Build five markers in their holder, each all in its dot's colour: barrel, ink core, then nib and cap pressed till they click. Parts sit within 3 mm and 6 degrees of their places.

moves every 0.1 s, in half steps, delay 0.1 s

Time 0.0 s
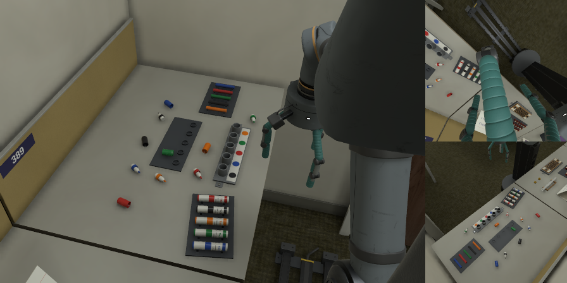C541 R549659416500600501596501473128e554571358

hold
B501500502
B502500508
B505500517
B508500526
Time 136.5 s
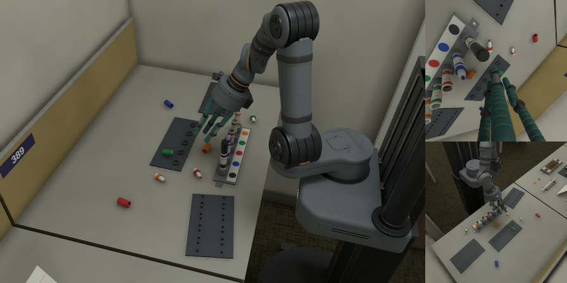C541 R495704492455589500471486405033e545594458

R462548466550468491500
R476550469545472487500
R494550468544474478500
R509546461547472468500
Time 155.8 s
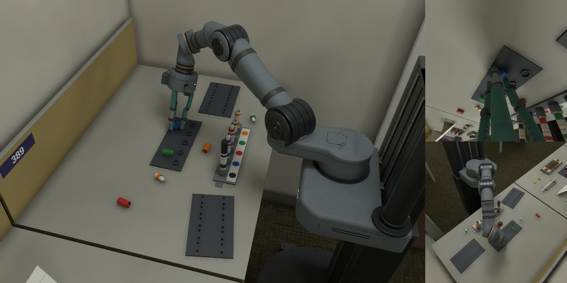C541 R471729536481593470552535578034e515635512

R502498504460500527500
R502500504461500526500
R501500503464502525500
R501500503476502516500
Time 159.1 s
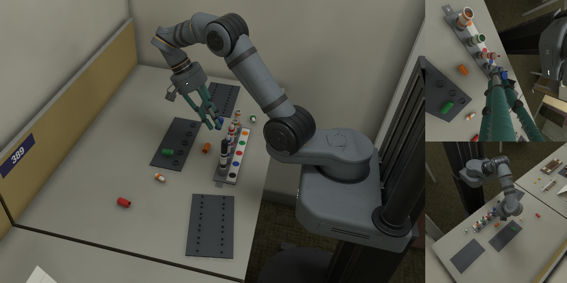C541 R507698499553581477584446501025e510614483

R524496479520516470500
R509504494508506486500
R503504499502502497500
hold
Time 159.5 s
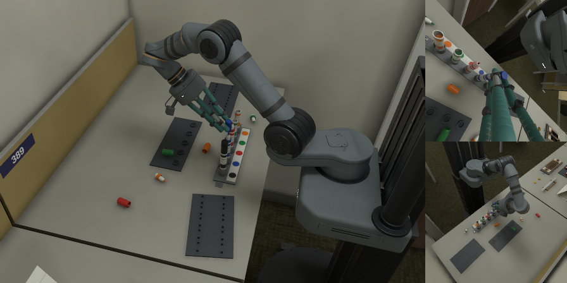C541 R513697494568571482569429482025e506617478

hold
hold
R500504500503500499490
R501510498504500500500
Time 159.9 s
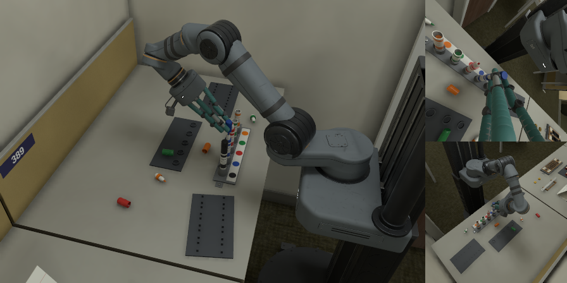C541 R513697494568571482569430482025e506617478

R501520498
R500528500
R500530500
R500528500
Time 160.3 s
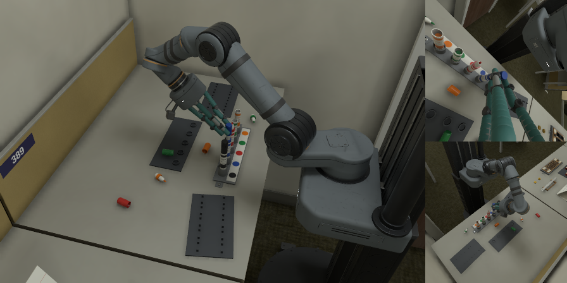C541 R513701494568571483569430481025e505618478

R500522500
R500518500
R499514502
R499520502
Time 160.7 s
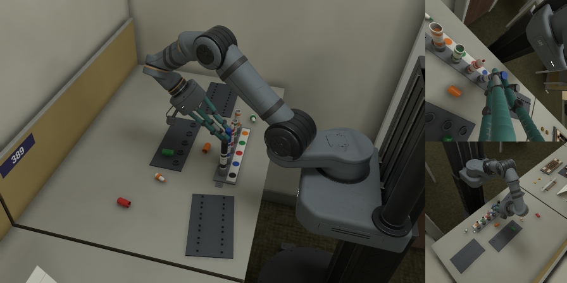C541 R513705494568571483568429480025e503621479

hold
R497518501
R497516501
hold
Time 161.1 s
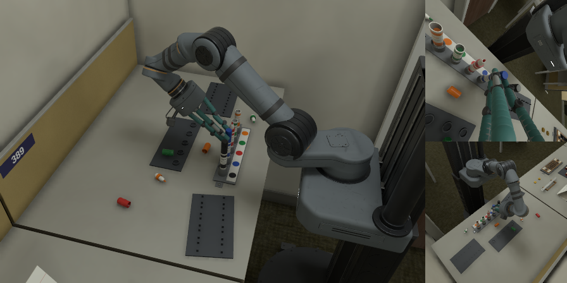C541 R513706494569570483567429481025e502622479

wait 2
R497508501500500504507
R498502499500500504511
R500500500
hold
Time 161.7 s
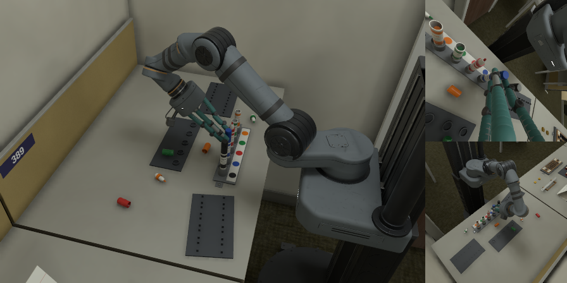C541 R513706494569570483568429481029e503622479

hold
R497498501
R489486503
R479476504501500503500
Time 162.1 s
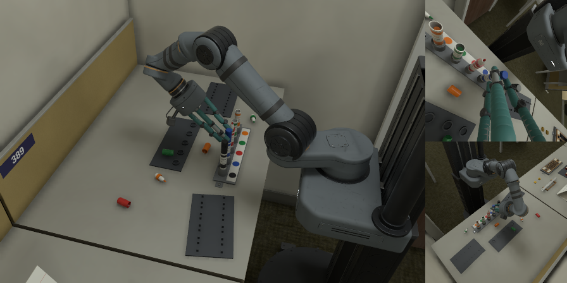C541 R513706494568571483569430481036e503621479

R470486503507506516500
R467504496510512530500
R460522485512518542500
R452536478515520549497
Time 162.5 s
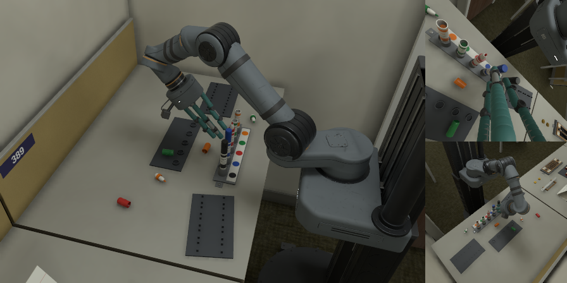C541 R507703494559579483575439475036e506617477

R448542473517520550500
R448542471517520550500
R450538470515518549500e556474438
R452534471515518549500
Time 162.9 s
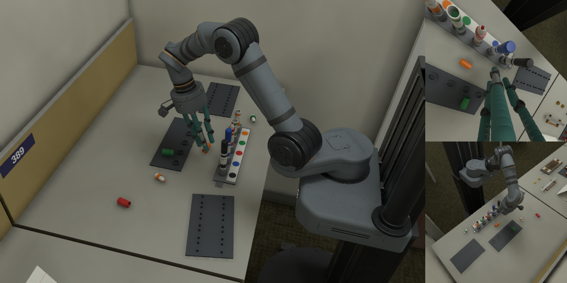C541 R497712489525596487586472457033e516609466

R452530471516516547500
R452528471515516544500
R454526472516514543500
R455526470520512540500
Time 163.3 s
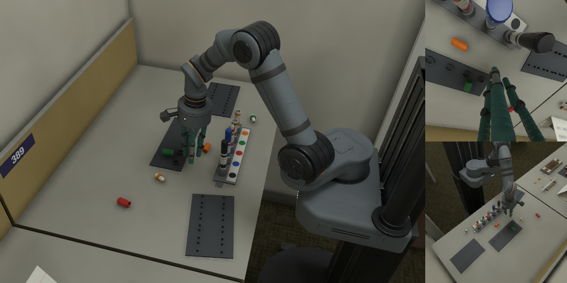C541 R486718482491599497583506445033e526606455

R457520471523510535500
R457516474524510531500
R457510471527512525500
R455504466532512524500
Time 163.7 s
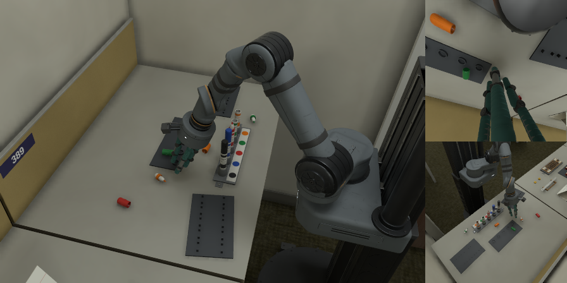C541 R477723477466593514572536441033e532608444

R455496463537508524500
R461490467536504522500
R475492480526502516500e497522458
R484500492514500508500e490512482
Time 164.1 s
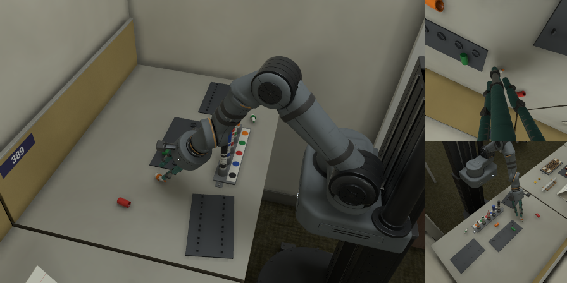C541 R469722470453580538560560448033e535615429

hold
hold
hold
hold
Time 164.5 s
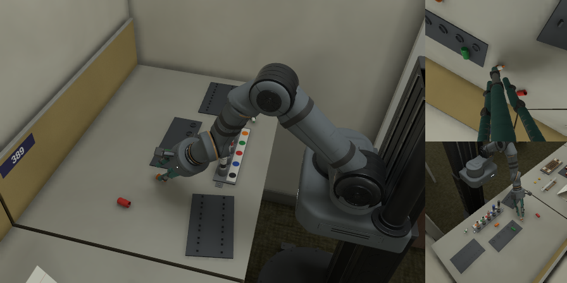C541 R467722469450576542558566451033e534616427

hold
hold
R490516508
R482530517500502500500
R477536523
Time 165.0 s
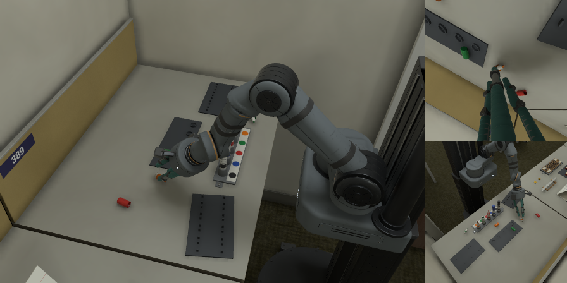C541 R466723470450576542558566451033e533618428

R477532519
R483524513
R490514505500498500489
R496506502
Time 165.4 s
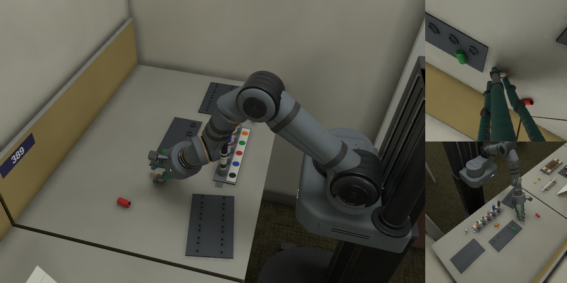C541 R462730474451576543557565451033e527624431

hold
hold
hold
hold
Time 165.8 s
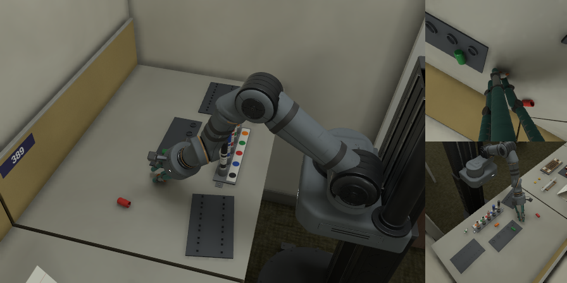C541 R461731475450576542558565451025e527625431

R500498500
R500492500
R501484503498500499500
R515482518487498494500
R531484537476494486500
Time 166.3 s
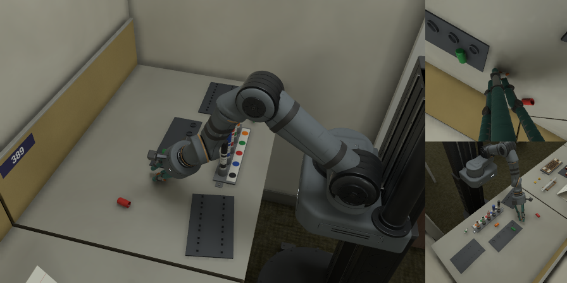C541 R461729475450576542558565451025e528623431

R546482556473490479500
R555480564473486475500
R565476567477480468500
R570470573482474464500
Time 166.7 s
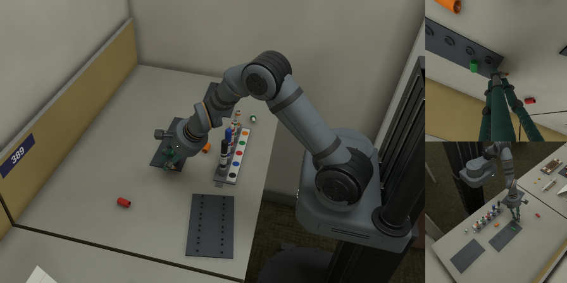C541 R470725485459588525569547445025e531616443

R573470577485474458500
R572470574487476455500e476496567
R573468572490476452500
R574468571491476450500
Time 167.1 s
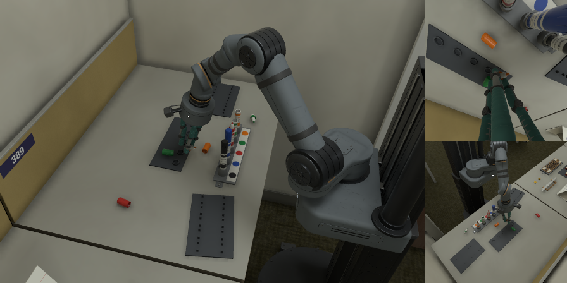C541 R485719499484598509588519456025e528610458

R573468572489478449500
R571468571488480446500
R571466571488482446500
R571466571489484444500
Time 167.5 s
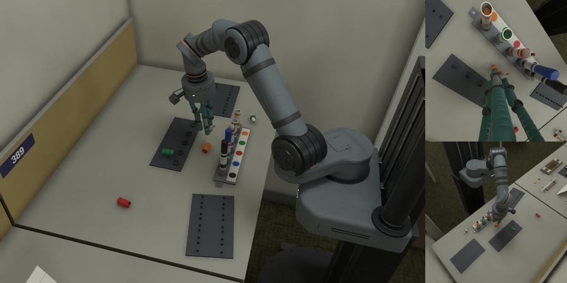C541 R500712514519598500594482471025e520613473

R574470568486484445500
R573474565485486444500
R565486555485488447500
R551496543488488451500
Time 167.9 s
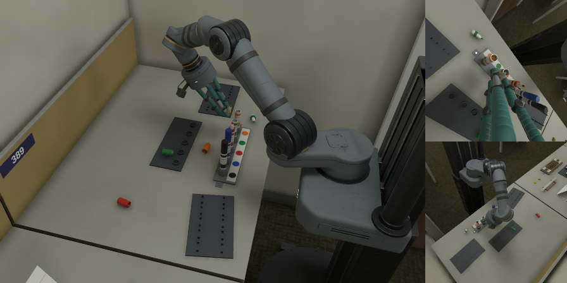C541 R516705528556583495582444485025e512622491

R530504523490492466500
R512508507496496484500
hold
hold
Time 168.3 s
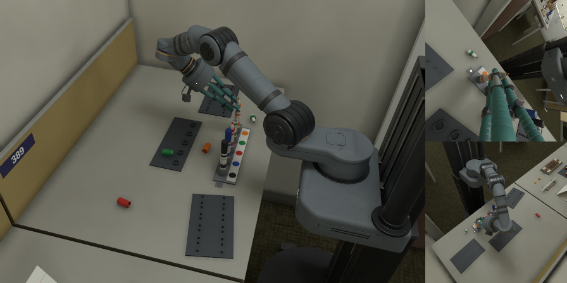C541 R523706533575566493566425494025e506632501

hold
hold
R502508501498500499489
R502514501496500500500
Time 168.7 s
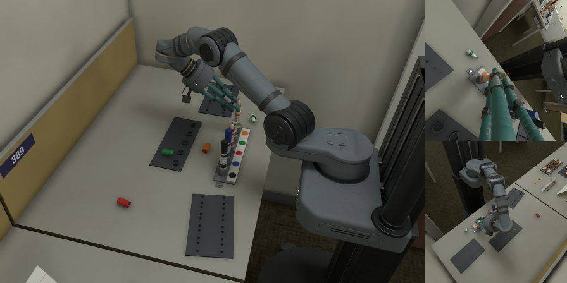C541 R523706533575566494566425494025e506632501

R502520501
R500520500
R500520500
R499518502
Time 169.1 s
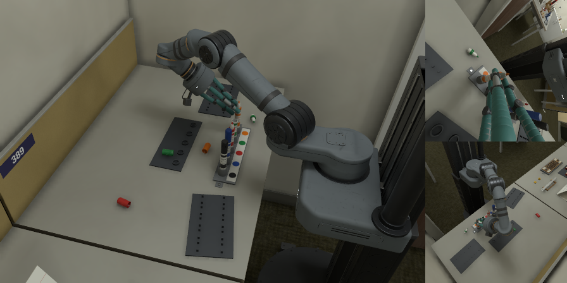C541 R524710533575565492565424496024e506635502

R500518500
R498520499
R498520499
hold
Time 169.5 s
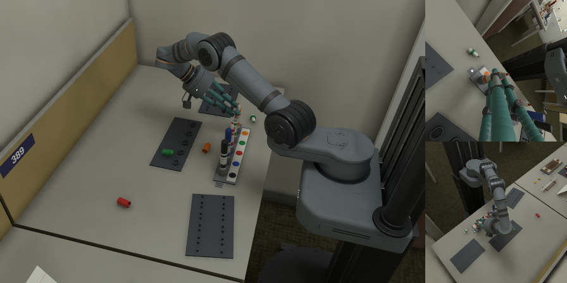C541 R524711533576564494564423495024e505637502

hold
R500510500497500505507
R500502500497500505511
R500500500
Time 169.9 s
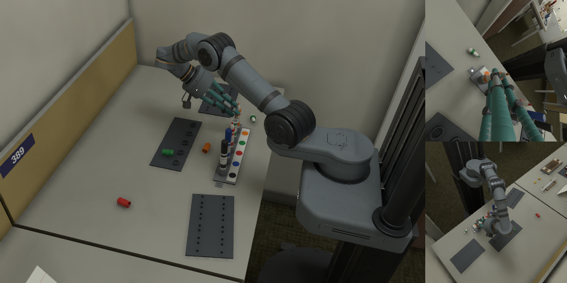C541 R523712533576565493565424496027e505637502

R500496500
hold
R497498501500500500500
R486490501
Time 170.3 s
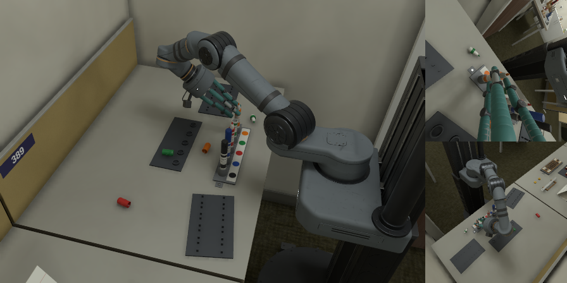C541 R523711533575566493566425496036e505636502

R476480504502502504500
R476480516513508517500
R482486529524514533500
R490492540531520545500
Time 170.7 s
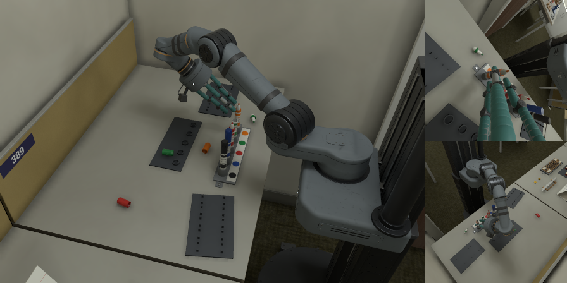C541 R519708536569572494571431489036e506634502

R494498548536526550497e561452469
R507506551536532550497e569458471
R520512547534536548500e576460471
R536514541533538550500e584462465
